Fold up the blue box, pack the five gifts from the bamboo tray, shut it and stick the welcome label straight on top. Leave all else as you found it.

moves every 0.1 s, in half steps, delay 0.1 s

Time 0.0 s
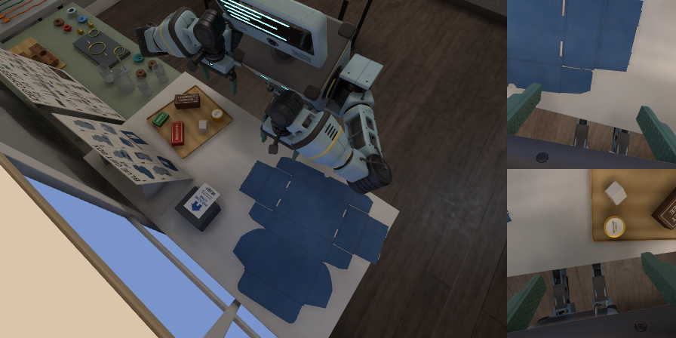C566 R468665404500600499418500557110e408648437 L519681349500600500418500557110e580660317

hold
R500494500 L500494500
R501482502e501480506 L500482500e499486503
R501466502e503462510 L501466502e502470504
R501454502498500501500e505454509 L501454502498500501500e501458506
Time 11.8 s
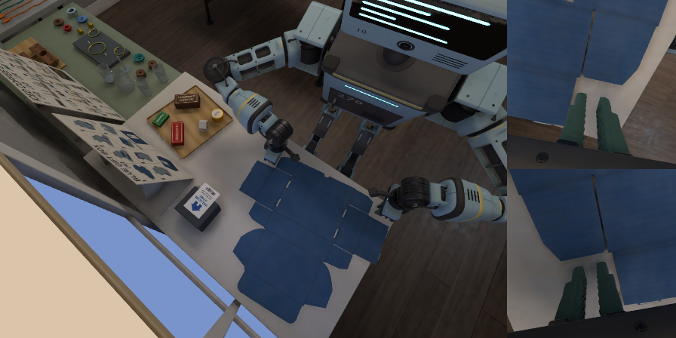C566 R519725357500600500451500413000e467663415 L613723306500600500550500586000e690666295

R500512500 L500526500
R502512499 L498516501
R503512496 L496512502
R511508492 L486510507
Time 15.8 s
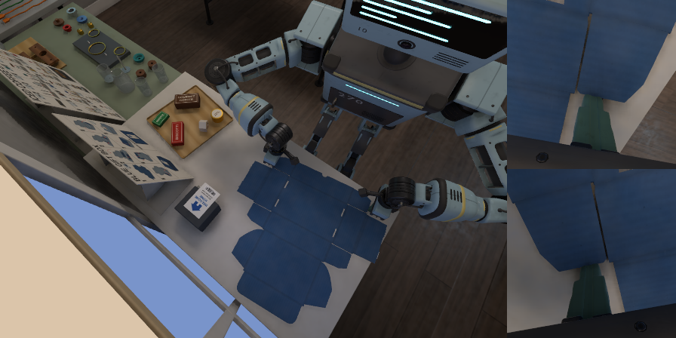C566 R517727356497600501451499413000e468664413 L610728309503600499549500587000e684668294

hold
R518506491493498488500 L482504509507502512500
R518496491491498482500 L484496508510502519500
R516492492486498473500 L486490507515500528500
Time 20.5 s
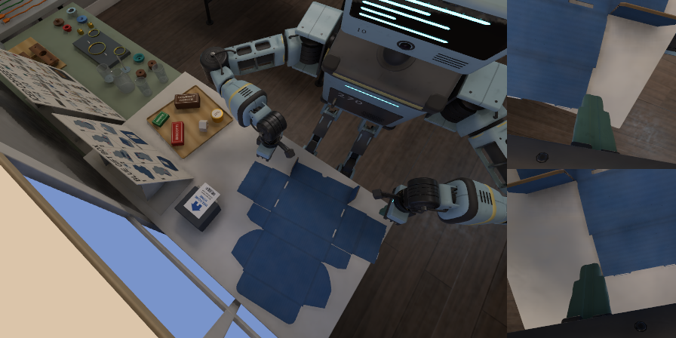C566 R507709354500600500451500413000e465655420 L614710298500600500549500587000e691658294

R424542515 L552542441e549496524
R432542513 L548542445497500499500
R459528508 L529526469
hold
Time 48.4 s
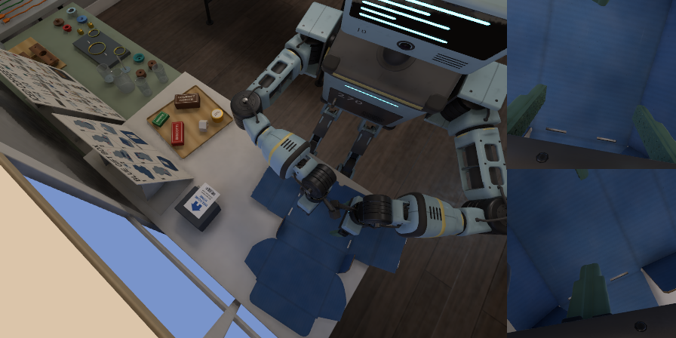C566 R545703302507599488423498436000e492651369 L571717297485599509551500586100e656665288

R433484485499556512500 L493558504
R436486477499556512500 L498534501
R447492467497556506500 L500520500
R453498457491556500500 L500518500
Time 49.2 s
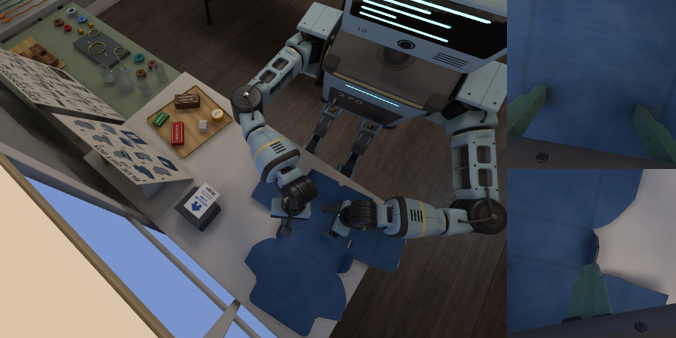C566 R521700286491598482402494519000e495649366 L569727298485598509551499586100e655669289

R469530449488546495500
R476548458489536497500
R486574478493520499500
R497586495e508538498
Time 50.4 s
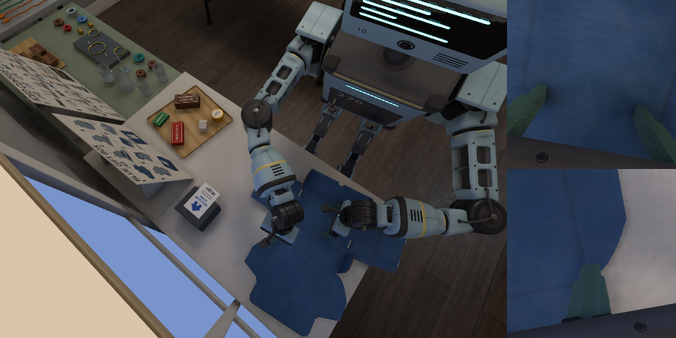C566 R515718277487597477413500550000e501659363 L569727298485598509551499586100e655669289

hold
hold
hold
R507496510
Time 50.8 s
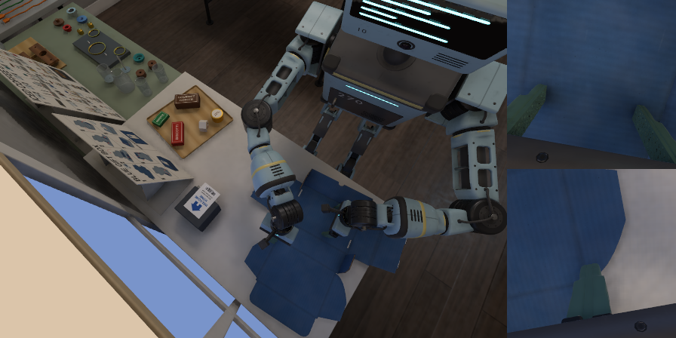C566 R515718277487597477413500550000e501659363 L569727298485598509551499586100e655669289

R513490520
R509492518
R507498510
R507496510
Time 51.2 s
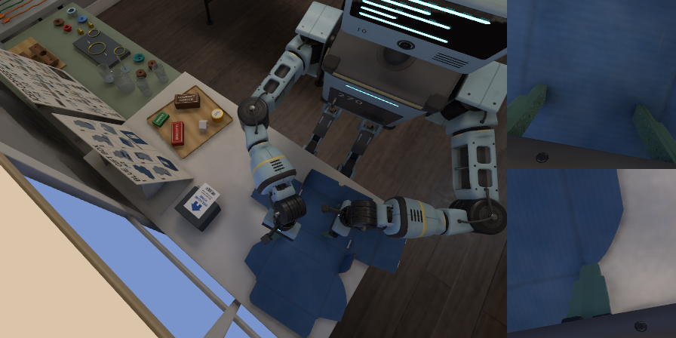C566 R516716280487596477413500550000e498658365 L569727298485598509551499586100e655669289

R511488512
R512484514
R512482514
R513480516
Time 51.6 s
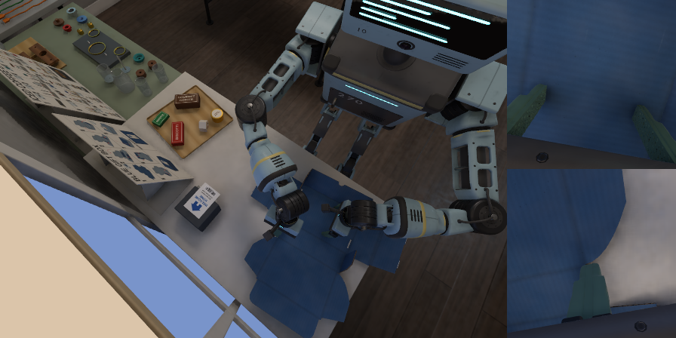C566 R518712282487596477413500550000e496656367 L569727298485598510551499586100e655669289

R516480521
R518482526 L501518497
R522486529
R523492531e489490508
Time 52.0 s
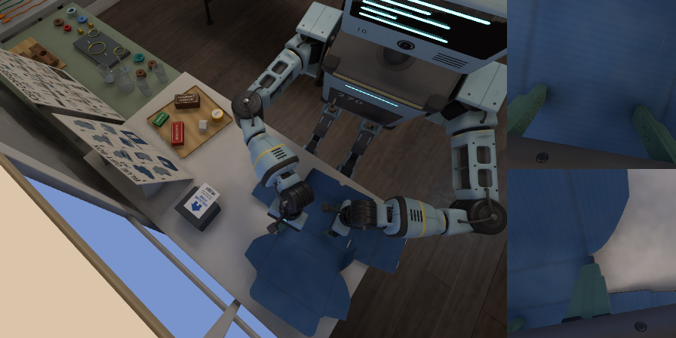C566 R521707287486596476413500550000e493654369 L569727298485598510552499585100e655669289

R524496533
R523502535
R525506539
R527512542
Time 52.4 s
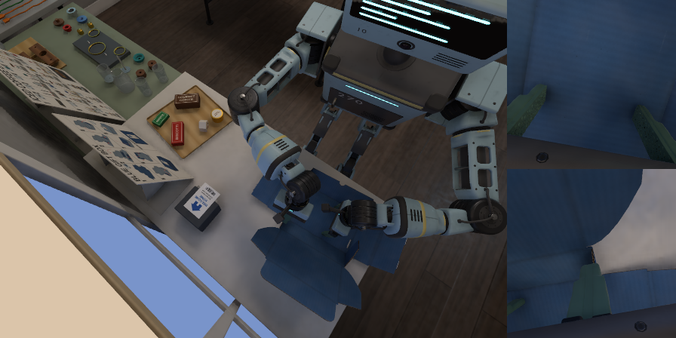C566 R526705294487596476413500550000e490653371 L569727298485598510552499585100e655669289

R528516544
R529526550
R530532552e489510513
R518528534
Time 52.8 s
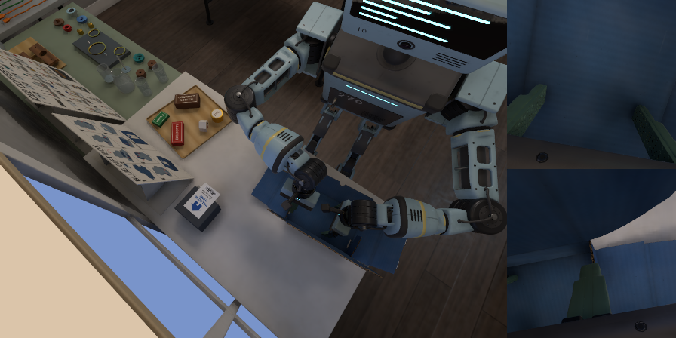C566 R533708305487596476413500549000e487654374 L569727298485598510552499585100e655669289

R506516511
R500510500
hold
L501512497
L506478499495498496500
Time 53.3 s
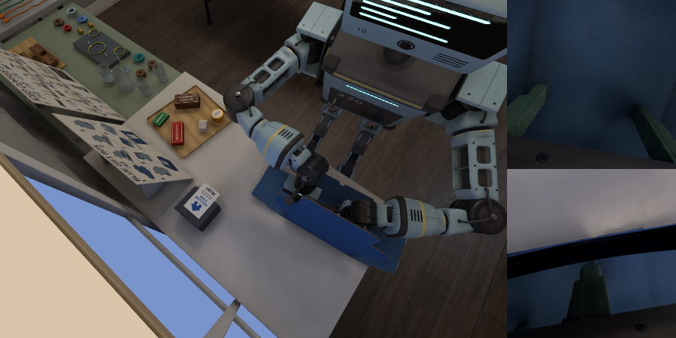C566 R533708306487596477413500550000e487654375 L569727298485598510552499585100e655669289

L513438500492500489500
L513410500489500488500e489442488
L517408502491502487500e487438489
L531416504493502486500
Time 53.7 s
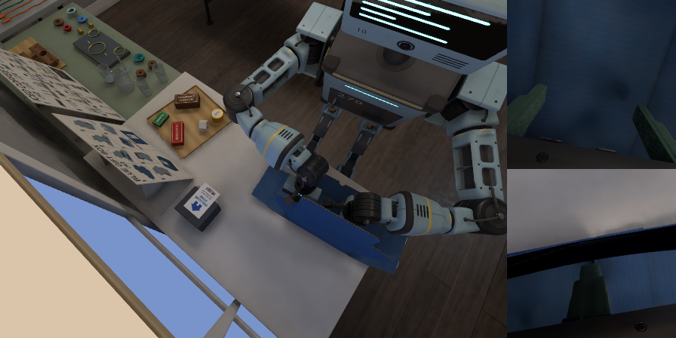C566 R533708306487596477413500550000e487654375 L572713298493600503552501585100e653659287

L548430506494502489500
L569452507497500495500
L583474508
L589490510
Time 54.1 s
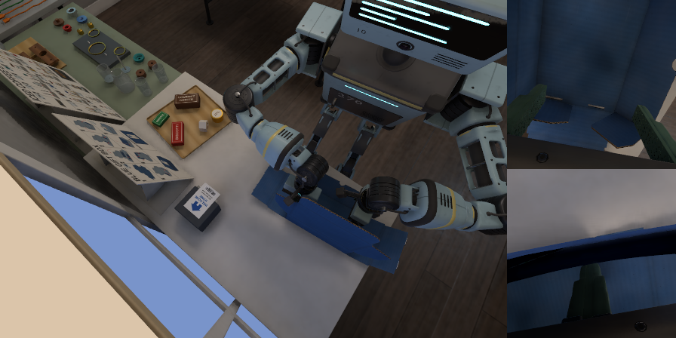C566 R533708306487597477413500549000e487654375 L585700299499600500553501585100e663653286

L584506510
L558542508
L526570507e528524510
L509552504
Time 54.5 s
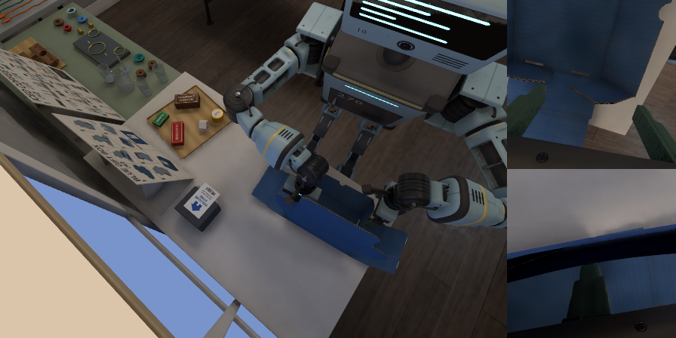C566 R533708306487596477413500550000e487654375 L600705301499600500553501585100e677656289

L503518501
hold
hold
L496500497499500498475
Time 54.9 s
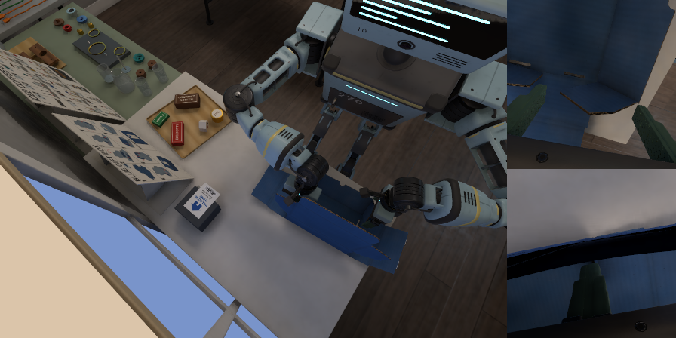C566 R533708306487596477413500549000e487654375 L600709302499600500553500585100e677657289

L494502492
L487500480
L481498467
L475502461
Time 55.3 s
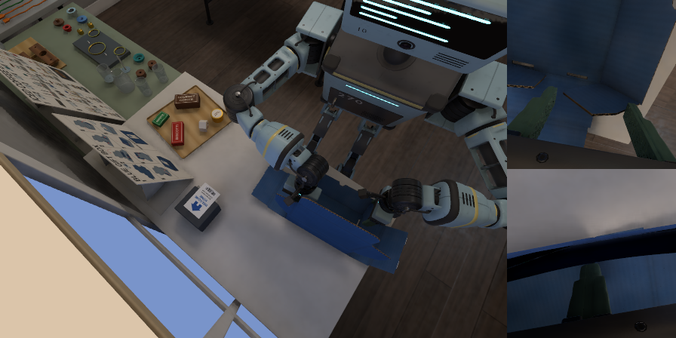C566 R533708306487596477413500549000e487654375 L599709299500600500553500585075e675656289

L475506461
L476508463
L477508465
L480514466
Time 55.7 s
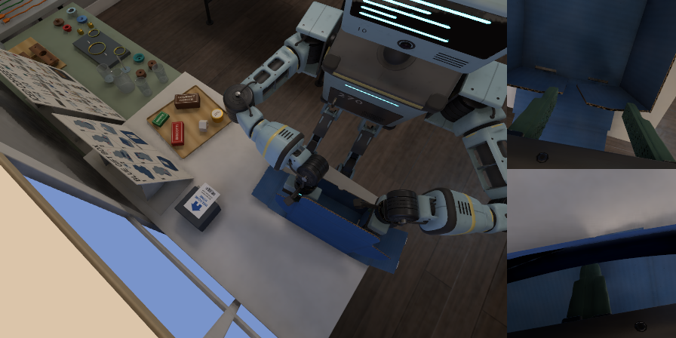C566 R533708306487596477413500549000e487654375 L593709292500600501553499585075e670657288

L481518469
L488514481
L495510491
hold
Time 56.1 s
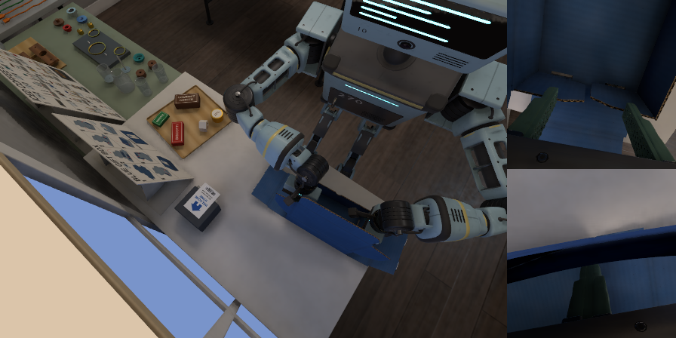C566 R533708306487596477413500549000e487654375 L590711287500600501553499585075e667658288

L498508496
R497504504502500499500
R489478522507502496500
R478452543511504494500
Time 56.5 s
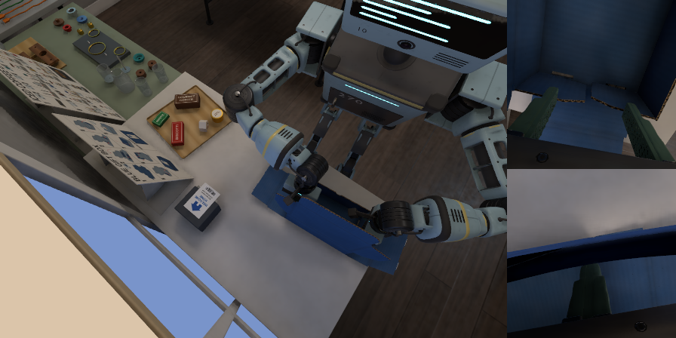C566 R532706308488597479413500550000e485653376 L590711287500600501553499585075e667658287

R461456563514504493500
R448480577517504489500
R434506576514502488500
R427522568511500487500
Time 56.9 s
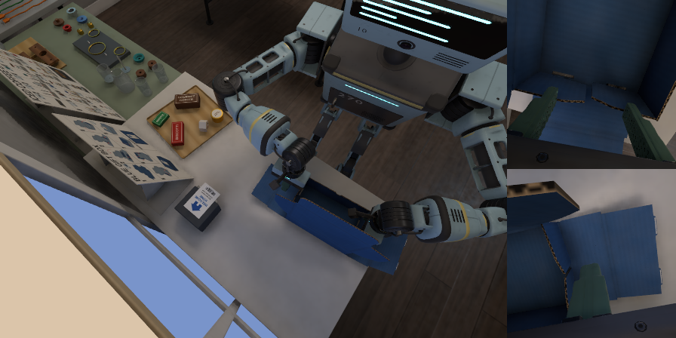C566 R521701323495599489415501552000e475652389 L590711286500600500553500585075e667658288

R422530562510500485500e456508589
R423534556509500486500
R433546549505500488500
R448562539503500489500
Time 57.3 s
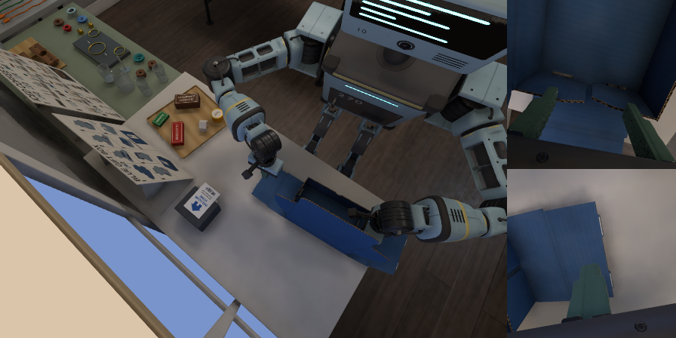C566 R505709336505600494415507552000e467655408 L590711286500600500553500585075e667658287

R473582521501500488500
R496588505496500488500
R502560499
hold
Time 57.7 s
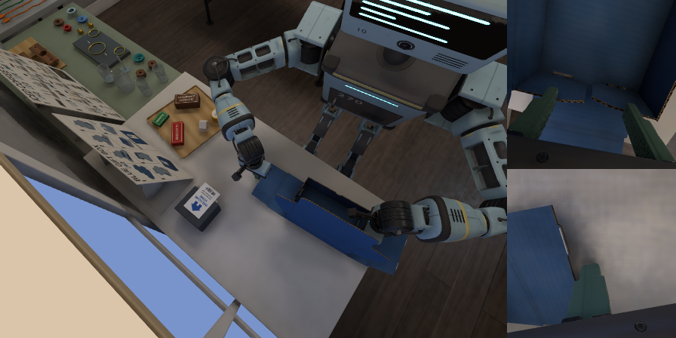C566 R501725338512599493416514552000e467662414 L590711286500600500553500585075e667658287

hold
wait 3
R502502499
R504502498
hold
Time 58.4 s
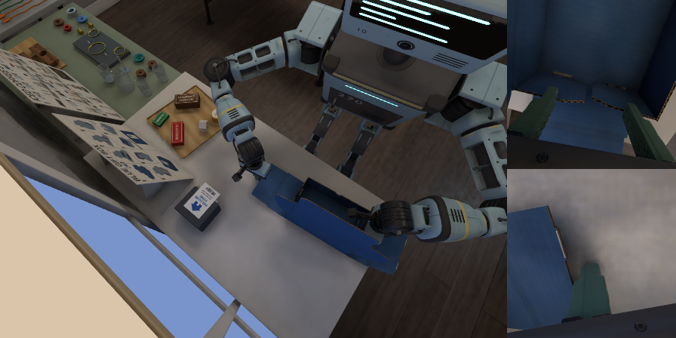C566 R502725338512599493416514552000e467662414 L590711286500600500553500585075e667658287

hold
hold
R506500495
R513498491
R515480490
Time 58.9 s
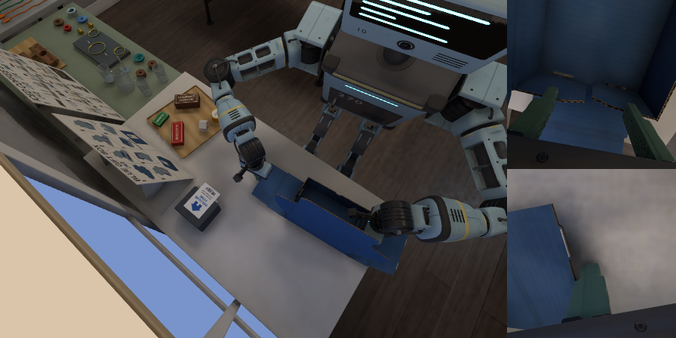C566 R504725337512599493416513552000e467663412 L590711286500600500553500585075e667658287

R513460491e499480489
R519450488e499474485
R521448484
R528448481499500498500
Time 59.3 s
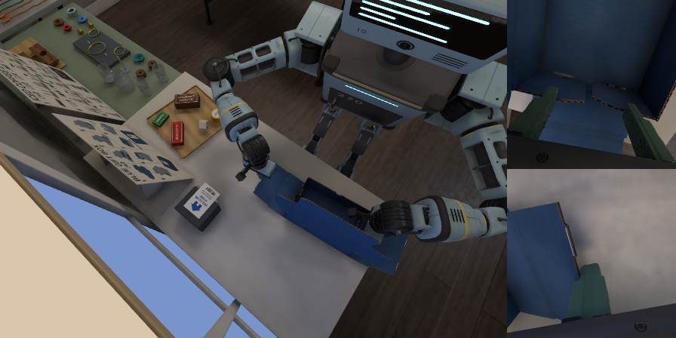C566 R507715335512599493416513552000e467658409 L590711287500600500553500585075e667658287

R533450476497500495500
R539456475495500491500
R541462474493500490500
R528480481
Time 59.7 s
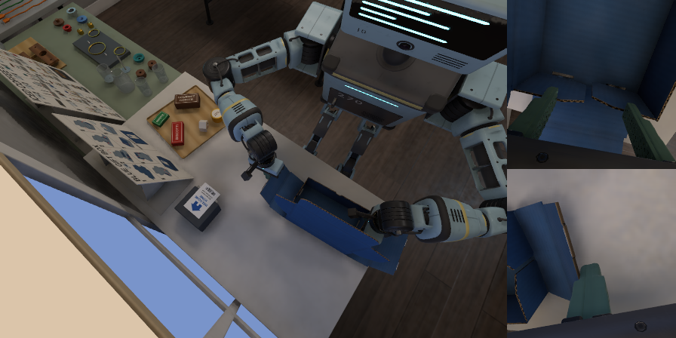C566 R515704330517598489417520552000e469656405 L590711286500600500553500585075e667658287

hold
hold
R502502499
R504500498501500497540
R518492486496500493540
